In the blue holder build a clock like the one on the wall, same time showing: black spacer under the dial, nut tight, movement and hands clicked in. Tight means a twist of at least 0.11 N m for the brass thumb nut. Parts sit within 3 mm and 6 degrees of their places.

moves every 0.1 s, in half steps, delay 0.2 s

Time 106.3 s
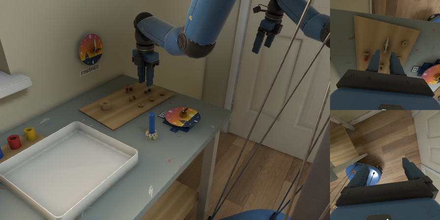C532 R608600546490599514570497571094e635557462 L486622499500600500578500438030e524554429

L499534496
L499526498
hold
L500502500
hold
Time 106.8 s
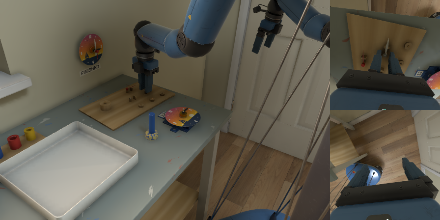C532 R608600546490599514570497571094e635557462 L485629498500600500577500436023e524554430

hold
L500500500500500500477
hold
hold
hold
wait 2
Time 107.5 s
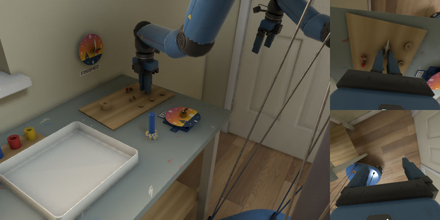C532 R608600546490599514570497571094e635557462 L485629499500600500577500436011e523554430

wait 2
L502480499500502500500
L503460498501508502500
L507458492505526503500
L512464483509548505500
L515470478510564510500
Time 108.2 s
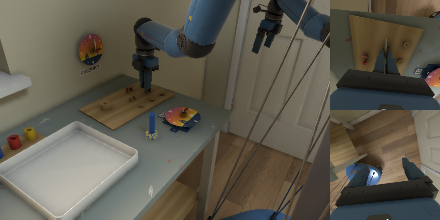C532 R608600546490599514570497571094e635557462 L486625499499600501575501434010e524554429

L517476476510574513500
L519478475508576514500
L519478475508576517500
L517478476508576519500
L517478476508576519500
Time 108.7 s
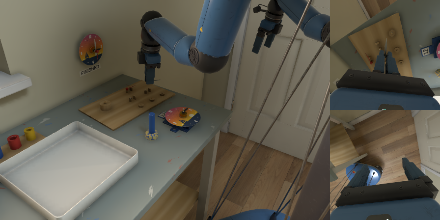C532 R608600546490599514570497571094e635557462 L490617493493599512524513404010e532559415

L519480475505574522500
L519480475503574526500
L519480475501576527500
L519482475498576527500
L520484474497576528500
